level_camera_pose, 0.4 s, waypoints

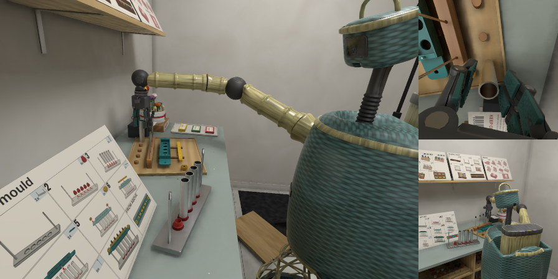R -328 363 1143, 0 100 0, -96 0 28, 47. Base. Camera 474, 3 35 94, 100 -8 0
R418591536500600500404500528047 B500500500

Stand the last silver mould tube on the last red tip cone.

R418591535500600500404500528016
